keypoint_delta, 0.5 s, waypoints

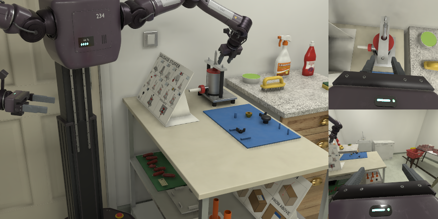R -387 486 1192, 99 14 5, 7 -11 -99, 110. L 322 569 2015, -21 81 55, 93 0 36, 48. Base. Camera 821, 0 39 92, 100 0 0

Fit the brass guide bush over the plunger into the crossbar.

R500500501 L510562416569518448562515519 B500500500
